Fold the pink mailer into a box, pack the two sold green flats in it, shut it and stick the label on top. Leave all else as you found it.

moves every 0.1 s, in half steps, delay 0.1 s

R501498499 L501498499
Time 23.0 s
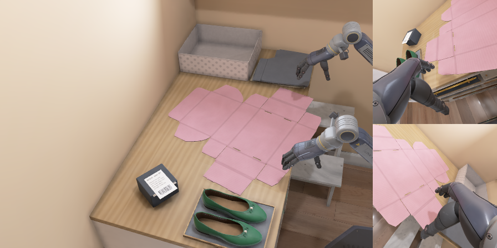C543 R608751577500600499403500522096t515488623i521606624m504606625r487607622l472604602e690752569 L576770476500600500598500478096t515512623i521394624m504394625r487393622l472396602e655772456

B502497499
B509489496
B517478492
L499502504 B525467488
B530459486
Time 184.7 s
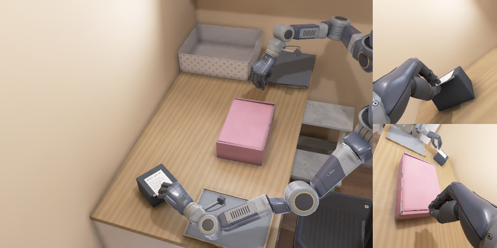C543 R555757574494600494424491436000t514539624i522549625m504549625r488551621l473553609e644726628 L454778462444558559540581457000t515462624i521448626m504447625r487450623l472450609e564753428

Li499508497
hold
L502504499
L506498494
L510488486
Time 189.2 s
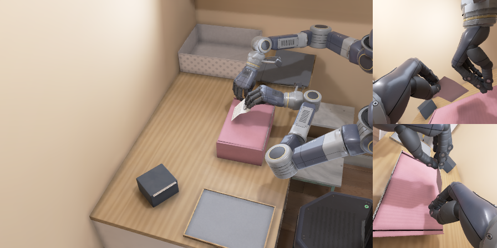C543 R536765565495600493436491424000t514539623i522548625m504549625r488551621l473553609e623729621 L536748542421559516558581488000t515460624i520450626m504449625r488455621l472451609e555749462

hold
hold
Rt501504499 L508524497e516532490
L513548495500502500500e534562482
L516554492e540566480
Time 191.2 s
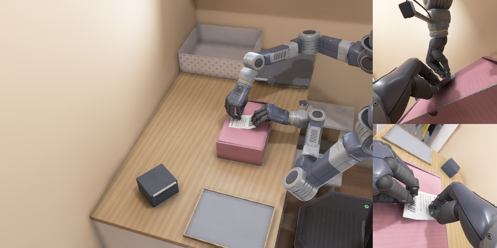C543 R527773547495600493436491424000t514540623i522549625m504549625r488551621l473553609e610730612 L543770539421559516558581488000t515461624i521450625m504449625r488454621l472451609e571771455

R502512499
Rt501510497i500498498m500498499 Lt500492497i500505498m500502499
Rt502518494i499493497m501496498 Lt500497499i500502499m500501499r500501500
Rt503520493i499492496 Lt500501500i500499500m500499500r500499500l500499500
Lt500502500i500498500m500498500r500497500l500497500
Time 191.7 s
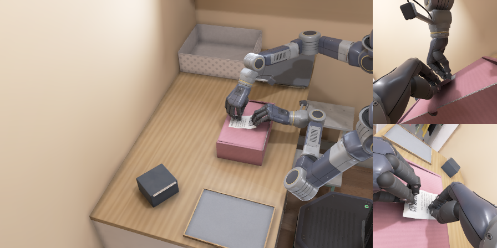C543 R527773547495600493436491424000t514542623i522548625m504548624r488551621l473553609e610731612 L543770540421559516557581488000t515462624i521450625m504449625r488454621l472451609e571771455

Lt500503500i500496500m500496500r500495500l500496500
Lt500504500i500495500m500495500r500495500l500495500
Rt503518493 Lt500513500i500486501m500488500r500486500l499485500
Rt503519493i497492496 Lt500514500i500488500m500489500l500487500
L501498497t500513499l500491500
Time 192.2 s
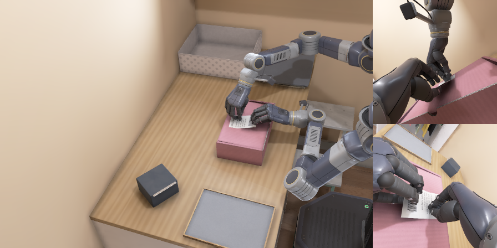C543 R527773547495600493436491424000t514543623i522547625m505549625r488551621l473553609e610731612 L543770540421559517557581488015t515470624i521440626m504440625r487443621l472440610e571771455

Rt503518493i498493496 Lt500509499r500493501l501495500
Rt504519492i500491496m500496498 Ll500497500
Rt504517493i500492496 L509498497t498505500
Rt504513495i499494497m500497498 L512500498e514510497
Rt503512496i499495498 L516500497e522516496
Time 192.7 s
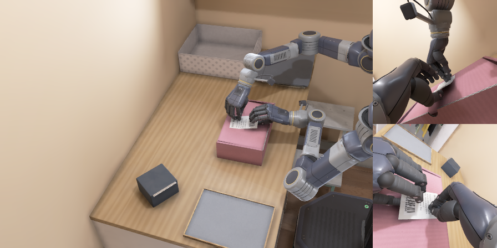C543 R527773547494600493436491424000t513543623i521548625m504550625r488551621l473553609e610731612 L543770539421559517557581488028t516477623i521434625m504434625r488434622l472432610e571771454

L513500495t499502501e520516497
Rt504514495i499493497m500496498 L511500496
Rt504512496i499495498m500496499 L511500496t499501501
Rt503510496m500497499 L515500495t499500501
Rt503509497i499496498 L518500496
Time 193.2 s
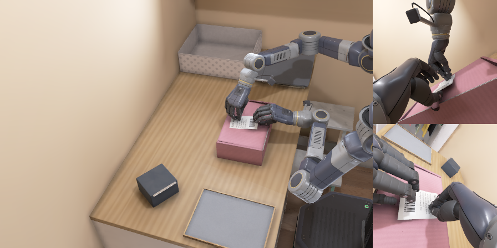C543 R527773547494600493436491424000t513544623i521548625m504550625r488551621l473553609e610731612 L547770539421559517558581488028t514477624i521434625m504434625r488434622l472432610e575774454

Rt503507498i499497499m500498499 L518500496t500499501
Rt503510497i499496498 L520500495e519514500
Rt504513495i499494497m501497498 L525498493t501499501e533524497
L527494493t501498500e537526497
Rt504512495 L518494496t501496499e523516498
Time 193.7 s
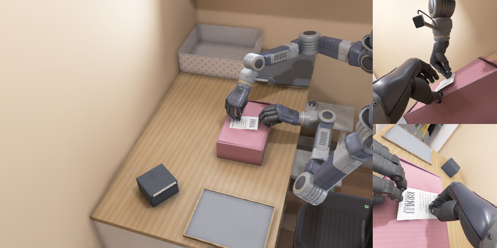C543 R527773547494600493436491424000t513544623i521549625m504550625r488551621l473553609e610731612 L554769537421559516558581488026t515476625i521434625m504434625r488434622l472432610e582779454

Rt504516494i499492496m500495498
Rt504518493i499491496
hold
Rt504512495i500494497m501496498 L495498493t500505500i500495500m500495500r500495500l500495500
Rt504511496i500495498m501497499 L475486464499504498500t500509500i500491500m500490500r500490500l500491500
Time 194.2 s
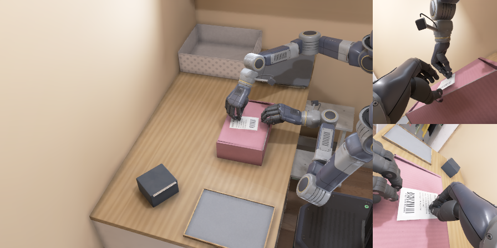C543 R527773546494600493436491424000t512544623i520549625m504550625r488551621l473553609e610731612 L554769537421559517557581488025t515473624i521433625m504434625r488433622l472431610e583780453

R502508499 L451474433499510496500e473468406
R509494495t504514495i499493497m500496498 L434472419496516495500m500495500e463442375
R517482488t504512495i499494497 L424474423495522493500e468422361
R529478475t504510496i500496498m500497498 L420476429494528489500e482402352
R540486469t504512496i500495498 L422478434494530489500e500390360
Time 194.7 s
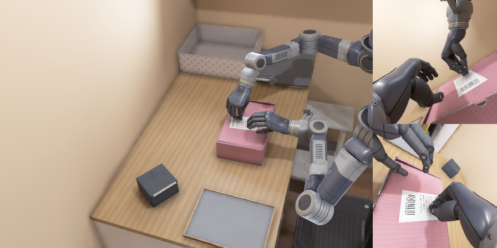C543 R529771545495600493436492424000t512543623i520548625m504550625r488551621l473553609e610730612 L538763520427563526559578477041t515481624i521425625m504425625r487424622l472423610e576768429

R531500479t505516494i500492497m501495498 L442484450495522491500
R513510493t504513495i499494497m501496498 L464490470498514494500
R503514501t504508497i499497498m500497499 L473492482499512496500
R501514502t503508497i499496498 L471494485499512496500
R502514499t504514495i499491497m500495498 L473494484497510497500
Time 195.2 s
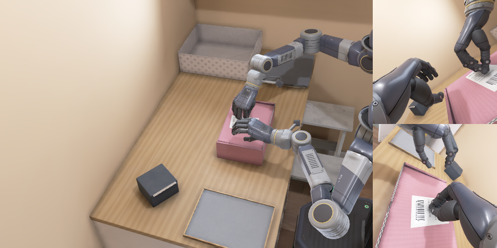C543 R533772541495600493436491424000t513544623i521550625m504551625r488551621l473553609e612730614 L526760511437569536558573463041t515481624i521425625m504425625r487424622l472423610e578747404

R502512499t502505499i500496499m500498499 L470494481497512497500
Rt502500500i500498499m500499500 L451490470498522494500e501402466
R504506501t502501499 L429486461495530491500e499374466
R512494498t502503499i499497499 L420486458494534489500e502396480
R524480496t503510497i499495498m501497499 L427488462494532489500e500442494
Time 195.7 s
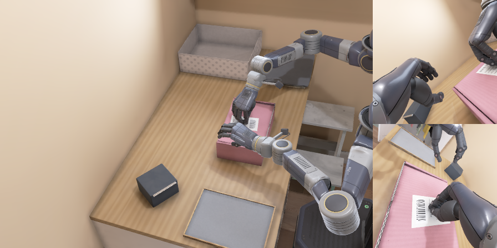C543 R534773541494600493436491424000t513543623i522549625m504550625r488551621l473553609e612731613 L512758504449573545554568450041t515481624i521425625m504425625r487424622l472423610e579726396

R542478492t504513496i499494498m501496498 L459494474495520493500
R553490488t503510497i499496498m501497498e524492519 L491496493
R540502492t503506498i499498499m500498499
R516514498t503506498i499497499
R503522501t503509497i499496498m500497498
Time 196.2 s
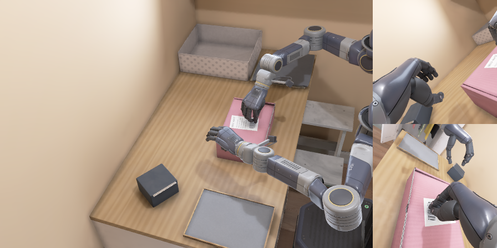C543 R543771539494600493436491424000t513543624i521549625m504551626r488551621l473553609e616728617 L504757499458576549550565442041t515481624i521425625m504425625r487424622l472423610e579718395

R498520501t504511496i500495498m500496498 L501500502
R502512499t503507498i500496498m500497499
Ri500495498m500497499
Rt504513495i499492497m501496498
Rt504516494i498490496m501495498
Rt504515494
hold
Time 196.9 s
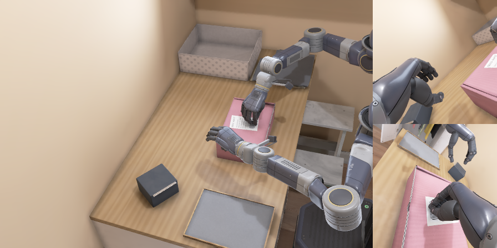C543 R543774539494600493436491424000t513546623i521550626m504550625r488551621l473553609e617731617 L504757499458576549550565442041t515481624i521425625m504425625r487424622l472423610e579719395

Rt504513494i499491496
hold
L503498501
Rt504516493i499489496
hold
L503498501
Rt504514495i500490496
Rt504513495i500491496
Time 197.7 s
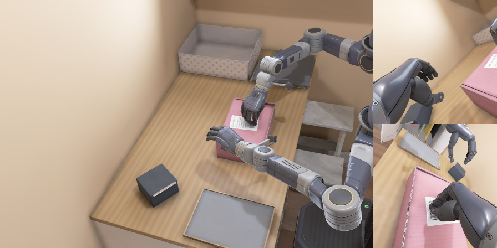C543 R542774539494600493436491424000t513545623i520550626m504550625r488551621l473553609e617731617 L504757500458576549550565442041t515481624i521425625m504425625r487424622l472423610e579718395

R507486508500500500500t504509496i500494497m500499499r499503501l499502500
R512450521501502502500t503493500i500509501m500511501r499509501l499509501
R516426539502506506500t503477502i500524501m500521502r499526501l499522501e524462521
R524428557503508508500t502472503i501527501m499530502r500528500l500526500e545462531 L504498501
R530442572503510509500t500474501i500520499m500520499r501520499e563474535
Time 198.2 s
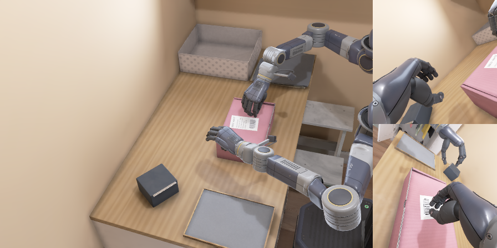C543 R545763545491599495434490425016t515533624i521564627m504565627r487567623l471568611e620726620 L504757500458576549550564442041t515481624i521425625m504425625r487424622l472423610e579718395

R531454582503510509500i499511499
R532462584503512509500i499504499l501504499
R532468586504512511500e580500523
R535474587504512511500e583502518
R535476587504512511500e585510513
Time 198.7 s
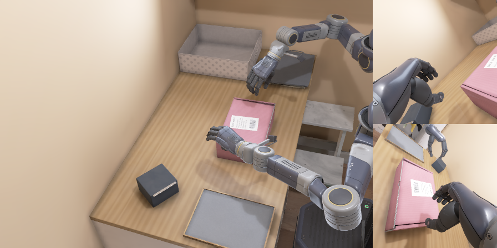C543 R553751570479598500427485433051t515514624i521580625m504580625r488581622l473583609e645723629 L504757500458576549550565442041t515481624i521425625m504425625r487424622l472423610e579718395

R528484567503510508500e559508505
R513492531501504504500e523504500
hold
hold
hold
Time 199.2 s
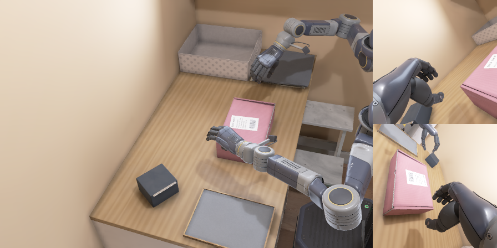C543 R556749579476597502425483436051t515514624i521580625m504580625r488581622l473583609e654725630 L504757500458576549550564442041t515481624i521425625m504425625r487424622l472423610e579718395

hold
hold
R504500501
hold
hold
hold
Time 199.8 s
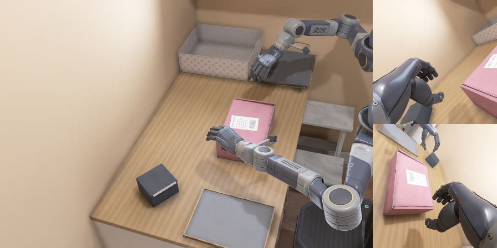C543 R557749579476597502425483436051t515514624i521580625m504580625r488581622l473583609e654725630 L504757500458576549550564442041t515481624i521425625m504425625r487424622l472423610e579718395

hold
hold
hold
hold
hold
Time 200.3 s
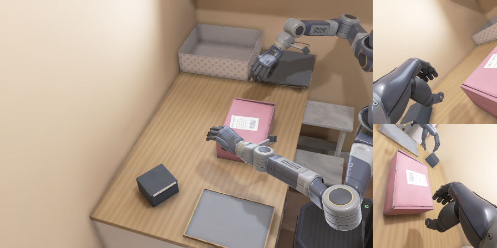C543 R557749579476597502425483436051t515514624i521580625m504580625r488581622l473583609e654725630 L504757500458576549550564442041t515481624i521425625m504425625r487424622l472423610e579718395

hold
hold
hold
hold
hold
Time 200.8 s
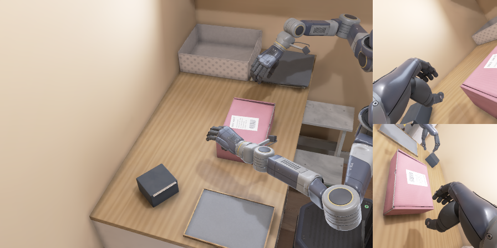C543 R557749579476597502425483436051t515514624i521580625m504580625r488581622l473583609e654725630 L504757500458576549550564442041t515481624i521425625m504425625r487424622l472423610e579718395

done
